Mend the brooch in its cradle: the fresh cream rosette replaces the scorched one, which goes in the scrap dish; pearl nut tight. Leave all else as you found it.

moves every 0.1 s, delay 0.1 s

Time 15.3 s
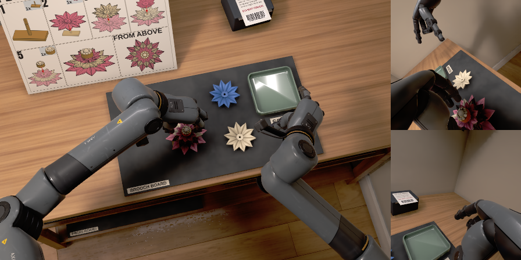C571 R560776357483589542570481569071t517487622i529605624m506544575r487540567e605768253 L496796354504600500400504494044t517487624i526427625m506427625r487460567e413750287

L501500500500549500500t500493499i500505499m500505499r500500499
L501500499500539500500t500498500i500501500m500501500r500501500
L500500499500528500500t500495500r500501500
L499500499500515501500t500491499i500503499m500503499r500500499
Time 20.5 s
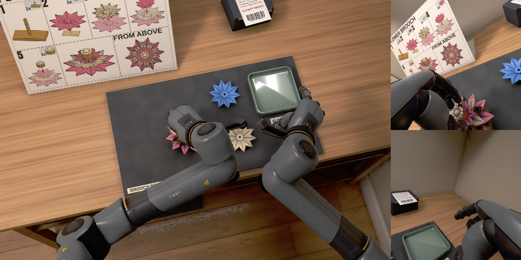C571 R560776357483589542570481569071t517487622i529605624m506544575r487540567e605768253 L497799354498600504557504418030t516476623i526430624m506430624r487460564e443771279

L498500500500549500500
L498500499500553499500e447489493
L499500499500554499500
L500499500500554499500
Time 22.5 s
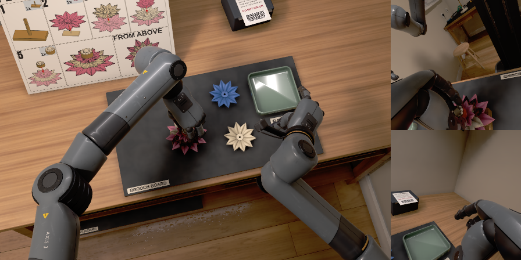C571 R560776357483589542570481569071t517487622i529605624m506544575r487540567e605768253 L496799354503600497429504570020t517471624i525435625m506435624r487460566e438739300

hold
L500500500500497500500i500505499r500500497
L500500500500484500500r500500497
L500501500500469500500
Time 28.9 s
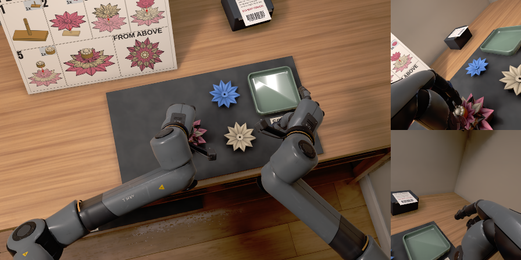C571 R560776357483589542570481569071t517487622i529605624m506544575r487540567e605768253 L496799354501600504500504400016t516469624i525435624m506437624r486457557e419767277

L501501501500451502500t502497499i500501500r500501503
L501501501500459502500t501498500m500500499e544497510
L500501500500474501500t500499500i500501500m500500499r500499500
L500500501500490501500t499500500i500499500m500501500r500499498
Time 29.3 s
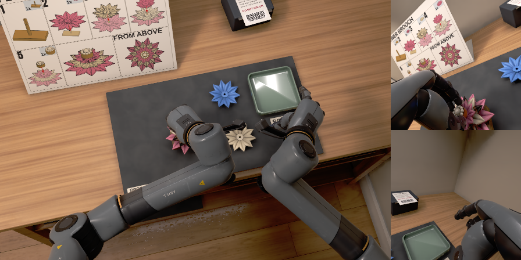C571 R560776357483589542570481569071t517487622i529605624m506544575r487540567e605768253 L497799354498600503563504422017t517470624i525435625m506437624r487458560e439769281

Lt500501500m500499501
L499500500500501501500t500502500i500498500m500498500
L500500499500513501500t500502500i500497500m500497500
L500500500500528500500t500505500i500495500m500495500
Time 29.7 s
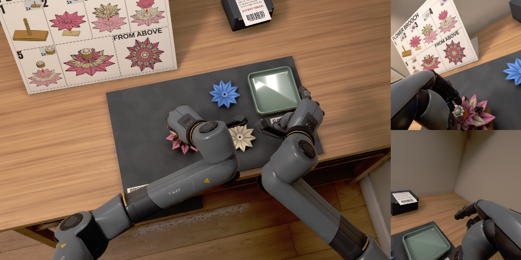C571 R560776357483589542570481569071t517487622i529605624m506544575r487540567e605768253 L497799354497600503564504423021t516472624i525434625m506435625r486457558e442768281

L498500500500541499500t500506500m500495500r500502504e454497495
L498500499500550499500t500504500i500498500m500496500r500501505
L499500499500554499500r500501505
L499500499500554499500r500501505e453480496
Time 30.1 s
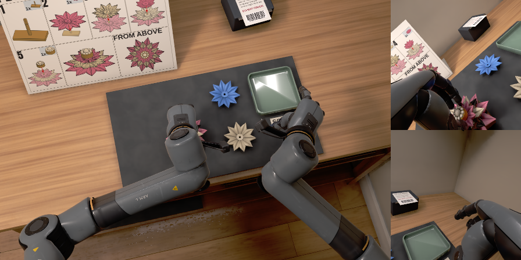C571 R560776357483589542570481569071t517487622i529605624m506544575r487540567e605768253 L497799354499600504503504400031t516477624i526429625m506430625r487459562e425767279

L499499500501555499500r500501504
L499499500501555498500t501500500
L499499501500551498500
L499498502500547499500
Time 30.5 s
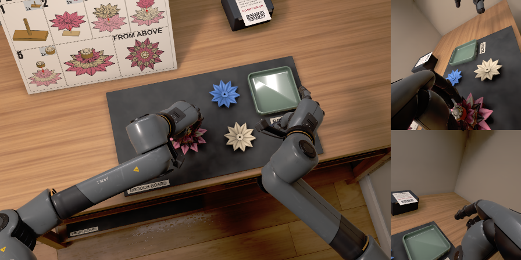C571 R560776357483589542570481569071t517487622i529605624m506544575r487540567e605768253 L496800353502600503428504431031t517477624i526430625m506430625r487460566e407756280

L499498502500545499500
L500498502499544499500
L501498501499546499500
L501498501500550499500
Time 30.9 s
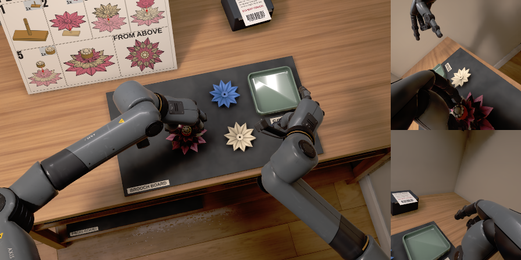C571 R560776357483589542570481569071t517487622i529605624m506544575r487540567e605768253 L496799354503600500400503492031t517477624i526430625m506430625r487460566e409744288

L501498500500552499500
L502497500499548500500
L502498499499539500500t500496500i500503500m500503500
L501499499500522500500t500494500i500505500m500505500
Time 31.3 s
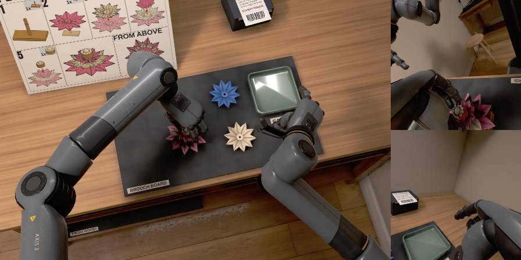C571 R560776357483589542570481569071t517487622i529605624m506544575r487540567e605768253 L496799354504600498420505560031t517477624i526430625m506430625r487460566e430740298

L500500499m500505500
L499500499500501501500t500498500m500502500
Lt500495498i500502499m500502499
Lt500491498i500504499m500504499r500500497
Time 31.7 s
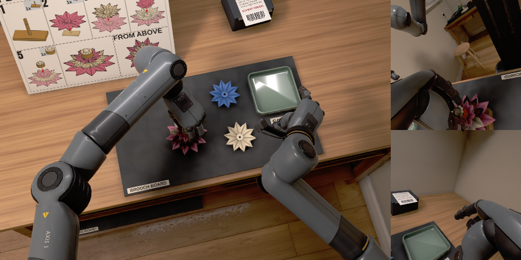C571 R560776357483589542570481569071t517487622i529605624m506544575r487540567e605768253 L496799354503600497429504570021t517472624i525434625m506434625r487460566e438738300

Lt501489497i500505499m500505498
Lt501491498r500500497
Li500505499r500500497
L500501500500492500500r500500497
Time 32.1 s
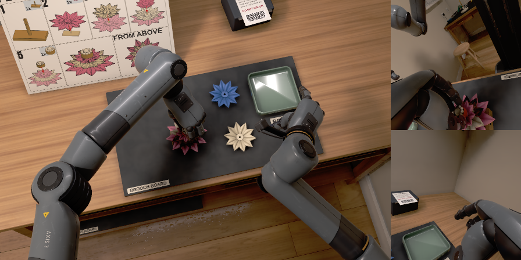C571 R560776357483589542570481569071t517487622i529605624m506544575r487540567e605768253 L496799354503600497428504570016t517469623i525436624m506437624r487460563e438738300

L501501500500477500500m500503499
L500501500500462499500r500500497
L499502500500452499500t501491498e444512478
L499502499500449500500
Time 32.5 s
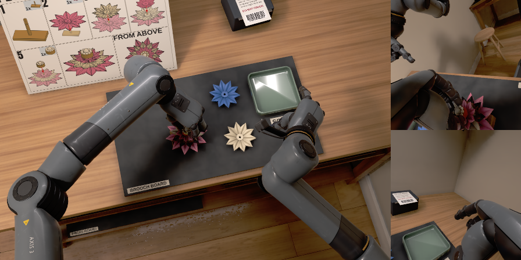C571 R560776357483589542570481569071t517487622i529605624m506544575r487540567e605768253 L496799354503600499406503534016t517469623i525436624m506437623r487460560e425742296

L500502499500451500500r500499498
L501502499500454499500e472516476
L501502499500455499500e484526476
L501502499500454499500t501492498r500499499
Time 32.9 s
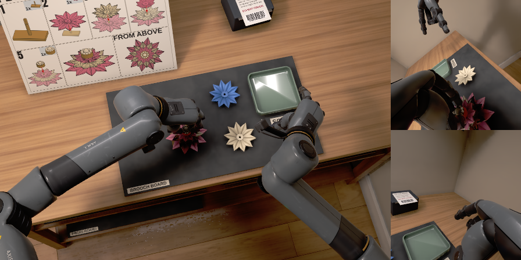C571 R560776357483589542570481569071t517487622i529605624m506544575r487540567e605768253 L496799354503600501407503463015t517468623i525436624m506437623r487459557e408746287

L502502499500452499500
L502502500500448500500
L502502500501445500500
L502502501501445501500
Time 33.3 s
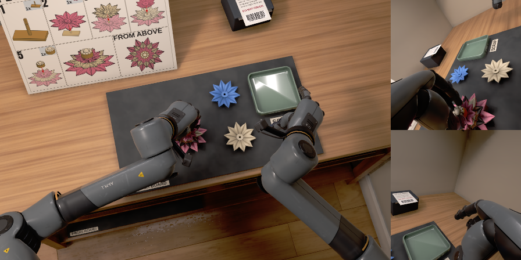C571 R560776357483589542570481569071t517487622i529605624m506544575r487540567e605768253 L496799354502600503458503409015t517468623i525436624m506437623r487458557e409759279

L501501501500445501500
L501501501500445501500e552513507
L501502501500451501500e547502512
L500501501500458501500t501494498m500502500r500499500
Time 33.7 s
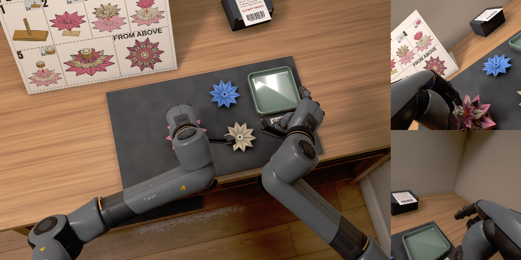C571 R560776357483589542570481569071t517487622i529605624m506544575r487540567e605768253 L497799354499600503537503407015t517468623i525436624m506437623r487458557e429768280

L499501501500472501500t501497499i500502499m500501500
L500501500500488501500t501500500i500499500m500499500r500501500
L499500500t500501500r500501500
Lt500501500i500498500m500498500
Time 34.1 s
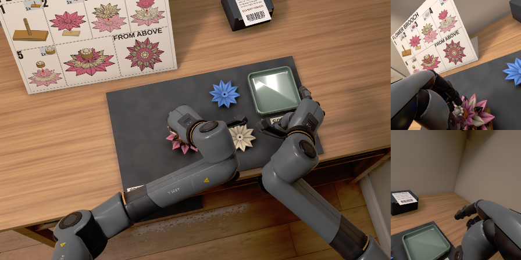C571 R560776357483589542570481569071t517487622i529605624m506544575r487540567e605768253 L497799354498600503566504425017t517470623i525436624m506437624r487458557e442768282

L499500500500512500500t500502500i500497500m500497500
L500500500500527500500t500503500i500496500m500496500e469498498
L499501500501540500500t500507500i500496500m500495500r500501504
L499500499501550500500t500507500i500497500m500496501r500502506
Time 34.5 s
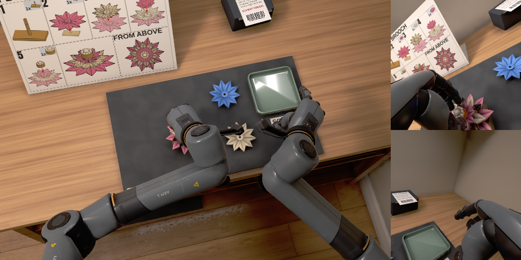C571 R560776357483589542570481569071t517487622i529605624m506544575r487540567e605768253 L497799354498600504543504410024t517473623i525432624m506433624r487458557e435768282

L499500498500554499500t500504500r500501508e448486493
L499500499500554499500t500501500
L499500500500555499500m500499500r500500504
L500499500500555499500
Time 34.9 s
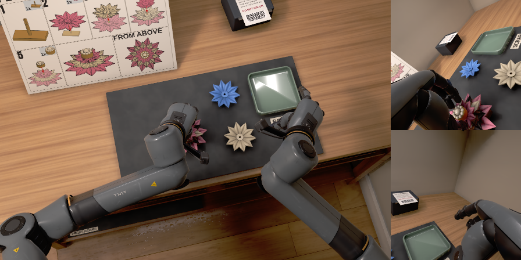C571 R560776357483589542570481569071t517487622i529605624m506544575r487540567e605768253 L496799354500600504464504407031t517478623i526430624m506430625r487460565e414762279

L499499501500551498500
L498499501500547498500r500500501
L499498502500544499500
L500498502500544499500
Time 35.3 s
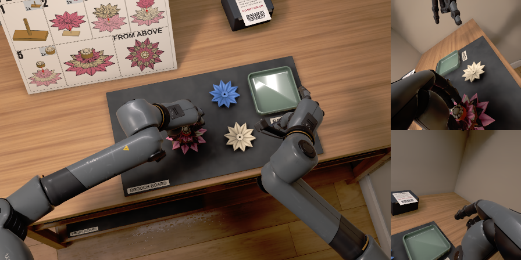C571 R560776357483589542570481569071t517487622i529605624m506544575r487540567e605768253 L496799354503600502410503457032t517478623i526430624m506429624r487460566e405748284

L501498501500545499500
L501498501499548499500
L501498500499552500500
L502498499500549499500
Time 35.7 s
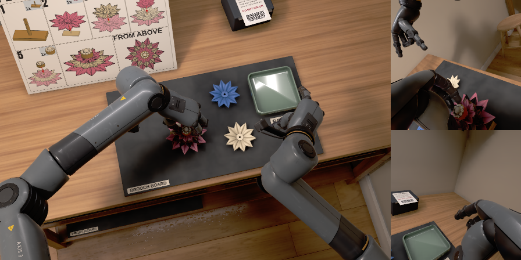C571 R560776357483589542570481569071t517487622i529605624m506544575r487540567e605768253 L496799354504600499404504526032t517478623i526430624m506429624r487460567e416742293

L502499499500542500500t500498500m500501500
L501500499499526501500t500495500i500504500m500505500
L501500499499510500500
Lt500496500m500505500
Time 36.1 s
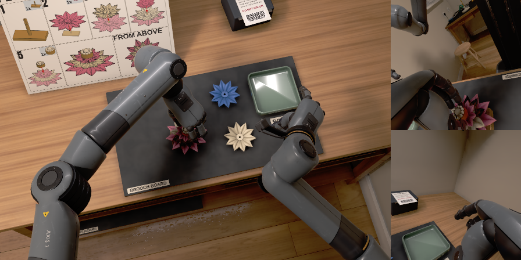C571 R560776357483589542570481569071t517487622i529605624m506544575r487540567e605768253 L496799354504600497429505570027t517475623i525432624m506432624r487460567e437738300

Lt500496500i500504500m500504500
Lt500501500i500499500m500500501
Lt500497499i500501500m500502499r500500499
L501500500500499501500t501493498i500503499m500504498r500500497
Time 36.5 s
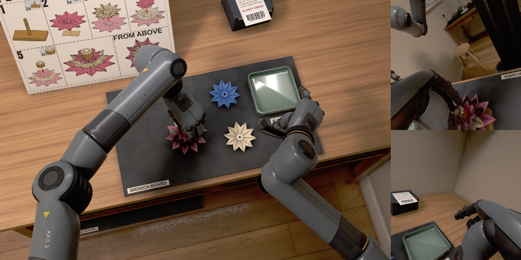C571 R560776357483589542570481569071t517487622i529605624m506544575r487540567e605768253 L496799354504600497429505570021t517472623i525434624m506435625r487460567e438737300

L500500499500487501500t501489498i500505499m500505498
L499500499500471500500r500500497e458509491
L498501499500458500500i500504499r500500497
L499501499500450500500i500505499m500503499r500500497
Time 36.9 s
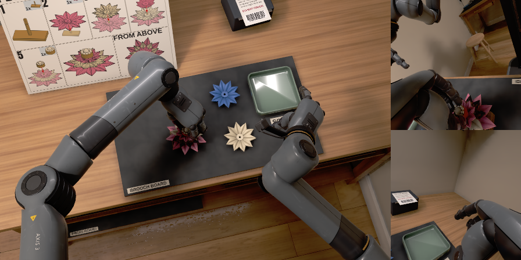C571 R560776357483589542570481569071t517487622i529605624m506544575r487540567e605768253 L496799354503600498411503546016t517469623i525435624m506438624r487460563e430739298

L500501499500450499500t500496499i500504500m500502500r500500497
L500502499500452499500r500500497
L501502499500455499500e474514478
L501502499500456499500i500503499r500499499e486524478
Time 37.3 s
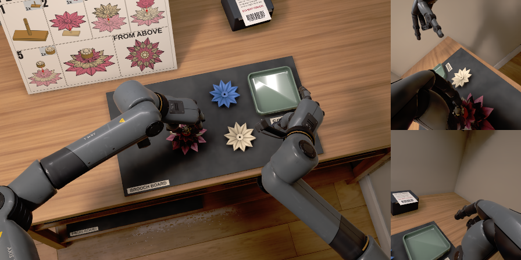C571 R560776357483589542570481569071t517487622i529605624m506544575r487540567e605768253 L496799354503600501404503474016t517469623i525436625m506438624r487460560e409742289

L501502499500456500500r500498499
L501502500501453500500t502495499i500501499
L501502500501448501500r500499500
L501501500500445501500
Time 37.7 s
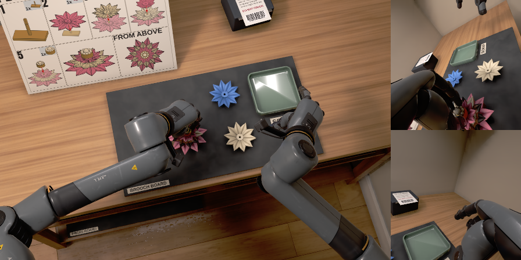C571 R560776357483589542570481569071t517487622i529605624m506544575r487540567e605768253 L496799353502600503443504418016t516470623i525436624m506438624r487458558e406754281

L502501501500445501500t501495499i500502500r500500501
L502501502500445501500
L501501501500446501500e552512509
L501501501500452502500r500501501e547501512
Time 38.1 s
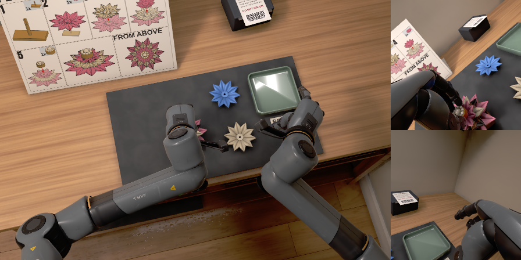C571 R560776357483589542570481569071t517487622i529605624m506544575r487540567e605768253 L497799354501600503524503403016t517470623i525436624m506438624r487458559e423766280

L501501501500460502500t501496499m500501499
L500500500500476502500t500499500i500501500m500501500r500500501
Lt500501500i500499500m500499500r500499499
Lt500502500i500499500m500499500r500499499
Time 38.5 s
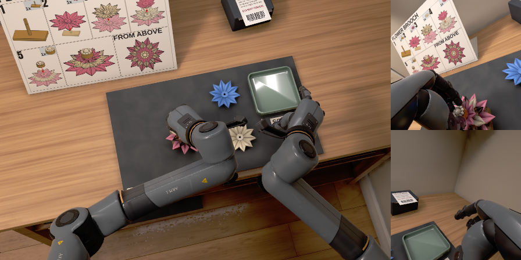C571 R560776357483589542570481569071t517487622i529605624m506544575r487540567e605768253 L497798354498600503566504425017t516470623i525436625m506437624r487459560e440767283

L500500500500502500500t500502500i500498500m500498500
L500500500500514500500t500502500i500497500m500497500
L499501500500529500500t500505500i501494500m500494500r500500501e467497498
L499501500500542500500i500496500m500494500r500501504
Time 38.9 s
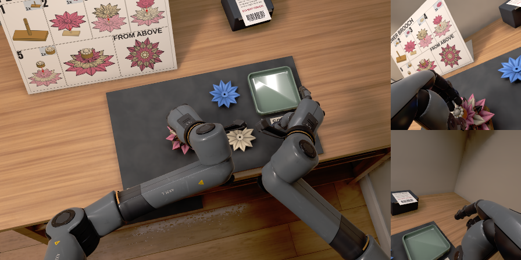C571 R560776357483589542570481569071t517487622i529605624m506544575r487540567e605768253 L497799354498600503554504416022t516472623i525433625m506435624r487458559e438767283

L498500499500551499500i500497500r500501505
L498500499500554499500t501502500r500501505e448484492
L499500499500555499500r500501504
L500499500500554499500
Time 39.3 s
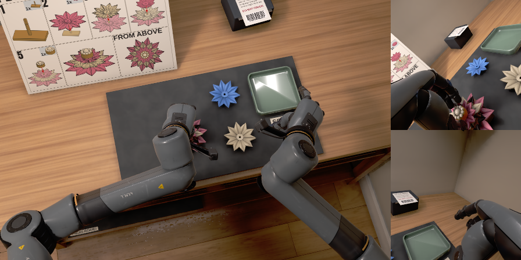C571 R560776357483589542570481569071t517487622i529605624m506544575r487540567e605768253 L496799354500600504480504402031t517477623i526430625m506430624r487459565e417762281

L500499500500554499500
L499499501500550499500
L498499502500545498500
L499498502500543498500
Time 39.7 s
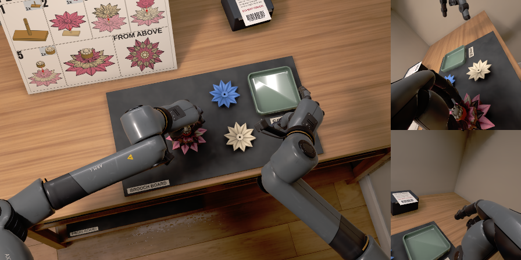C571 R560776357483589542570481569071t517487622i529605624m506544575r487540567e605768253 L496799353502600502416503445031t517477623i526429625m506429624r487460566e405749284

L500498502500543499500
L501498501500544500500
L501498501499548500500
L501498500499551499500
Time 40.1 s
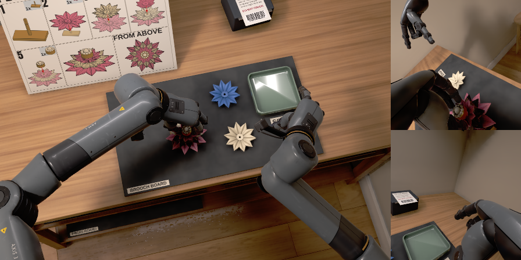C571 R560776357483589542570481569071t517487622i529605624m506544575r487540567e605768253 L496799354503600501400503509031t517477623i526429625m506429624r487460566e412741291

L502498499499548499500
L502499499499540500500t500498500i500502500m500502500
L502499499499524500500t500495500i500505500m500505500
hold
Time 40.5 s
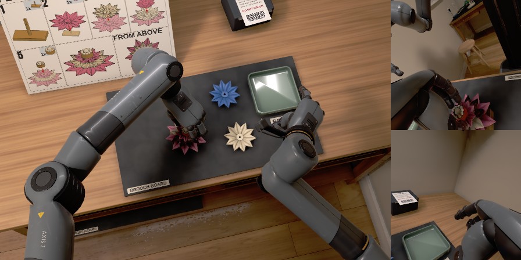C571 R560776357483589542570481569071t517487622i529605624m506544575r487540567e605768253 L496799354504600497426505568030t517476623i526430625m506430624r487460566e434738300

L499500499t500496500i500505500m500505500
L498500499500500501500t500497500
L500500500t499500500i500501500m500501500
Lt500496499i500502499m500502499r500500499
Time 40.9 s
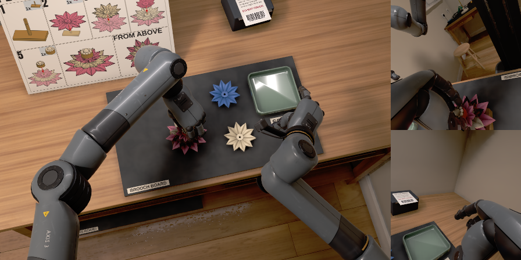C571 R560776357483589542570481569071t517487622i529605624m506544575r487540567e605768253 L496799354503600497429505570020t517472623i525435625m506436624r487460566e438737300

Lt501492498i500504499m500503499r500500497
L500500500500499500500t501496499i500502499m500502499
L500500499500486500500i500502500m500501500r500500497
L500501499500470500500t500498500r500500497e456509490
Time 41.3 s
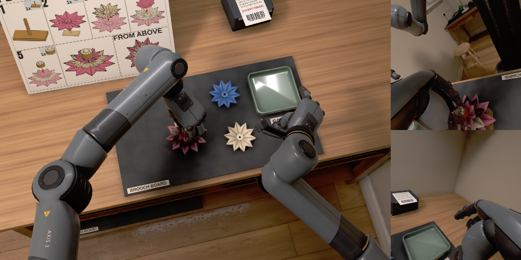C571 R560776357483589542570481569071t517487622i529605624m506544575r487540567e605768253 L496799354503600497426504567017t517470623i525436624m506437624r487460564e438737300

L499501499500457500500
L499501499500450500500t500496499i500503499m500501500r500499498
L499501499501451499500t500495499i500504499m500502500r500499498
L500501500501454499500
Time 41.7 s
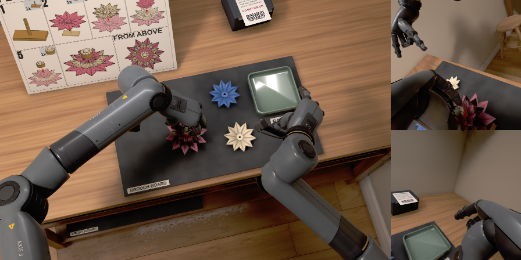C571 R560776357483589542570481569071t517487622i529605624m506544575r487540567e605768253 L496799354503600499400503507017t517470623i525436624m506437624r487459561e417741294

L500502499500457499500e475511480
L500502499500457499500m500502499e486521480
L501501499500456500500
L501502499500453500500
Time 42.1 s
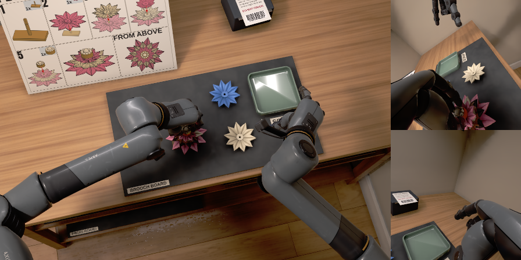C571 R560776357483589542570481569071t517487622i529605624m506544575r487540567e605768253 L496799353503600502417504444017t516470623i525437624m506438624r487459560e405745285

L501502500500448501500
L501501501500446501500t502496499
L501501501501446501500
L501501501501445502500
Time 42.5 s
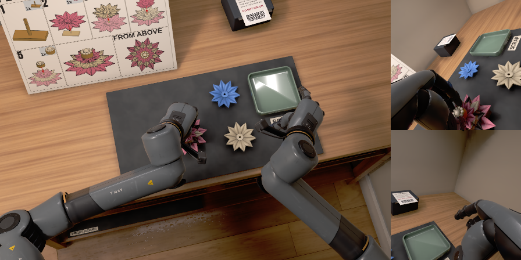C571 R560776357483589542570481569071t517487622i529605624m506544575r487540567e605768253 L497799354502600503482504402017t516470623i525437624m506437624r487459560e412759280

L501501501500446502500e551509513
L501501501499451502500
L500500501500460502500t501497500i500502500m500501500
L500500500500476502500t500499500i500501500
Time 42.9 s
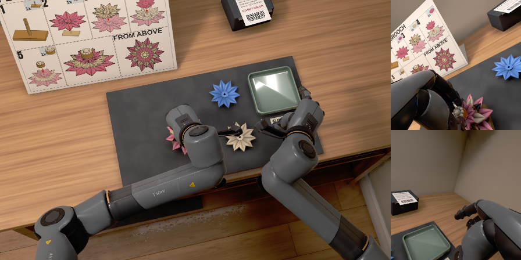C571 R560776357483589542570481569071t517487622i529605624m506544575r487540567e605768253 L497799354499600504555504416017t517471623i525438624m506438624r487459560e432765283

Lt500501500i500499500m500499500
Li500498500m500499500
L499500500500502500500t500502500i500497500m500498500
L500500500500514500500t500502500i500497500m500497500e483497501
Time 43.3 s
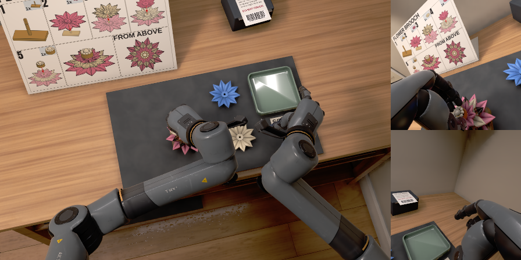C571 R560776357483589542570481569071t517487622i529605624m506544575r487540567e605768253 L497798354497600504565504425019t516472623i525436625m506437624r487459560e440765284

L500501500500529500500t500505500i501495500m500494500r500500501
L498500500500542500500t500504500i500495500r500501504
L498501499500551500500m500496500r500501505e448488493
L499500499500554500500r500501505
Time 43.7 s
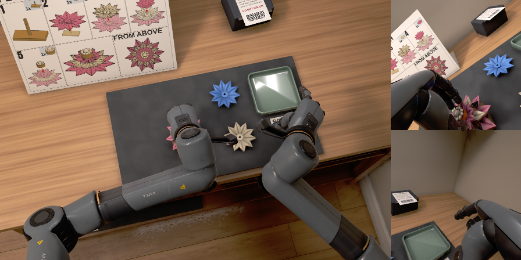C571 R560776357483589542570481569071t517487622i529605624m506544575r487540567e605768253 L497799354499600504522504402029t516476623i526431625m506431624r487459562e427764283

L499499499500555499500
L499499500500555499500r500500502
L499499500500554499500e472463507
L499499501500549498500
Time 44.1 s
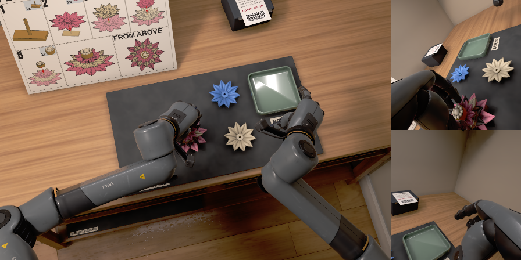C571 R560776357483589542570481569071t517487622i529605624m506544575r487540567e605768253 L497799353501600503442503419031t516477623i526430625m506430624r487460566e408755282

L498498502500544498500
L499498502500542499500
L500498502500541500500
L501498501500542499500
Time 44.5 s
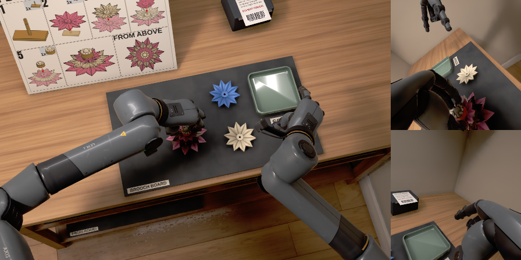C571 R560776357483589542570481569071t517487622i529605624m506544575r487540567e605768253 L496799354503600501404503473031t516477623i526430625m506430624r487460566e405740288

L501498501499546499500
L501498501499551500500
L502498500500549500500
L502498500500543499500t500499500i500501500
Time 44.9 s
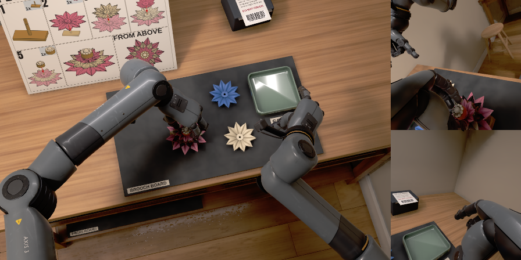C571 R560776357483589542570481569071t517487622i529605624m506544575r487540567e605768253 L496799354503600499410504543031t516477623i526430625m506430624r487460566e421739296

L501500499499528500500t500496500i500505500m500504500
L501502499499511501500
L499502499t500496500i500505500m500504500
L499501500t500496500i500504500m500504500
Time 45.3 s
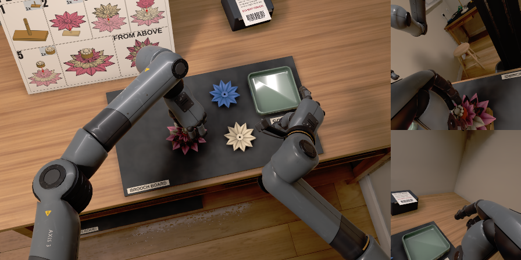C571 R560776357483589542570481569071t517487622i529605624m506544575r487540567e605768253 L496799354503600497429505570024t516474623i525434625m506433624r487460566e438736301

hold
Lt501499500i500501500m500500499
Lt501498499i500501499r500500498
L500500500500489500500t501496499i500503499m500502500r500500497
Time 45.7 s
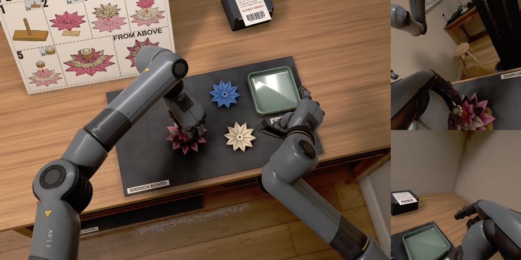C571 R560776357483589542570481569071t517487622i529605624m506544575r487540567e605768253 L496800354503600497429504570021t517472624i525435625m506435624r487460566e439736301

L500500500500473500500t500496499i500504499
L499500499500460500500r500500497e445508484
L499500499501451500500t500496499r500499498
L499501499500450499500t500495499r500499498
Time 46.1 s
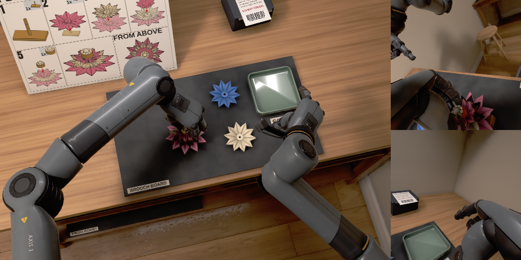C571 R560776357483589542570481569071t517487622i529605624m506544575r487540567e605768253 L496800354502600499405503531019t517472623i525436625m506436624r487460563e424739297

L500501498500454499500r500499498
L501501498500458499500e472506481
L501500498500459499500m500502499e481516481
L501500498500458499500
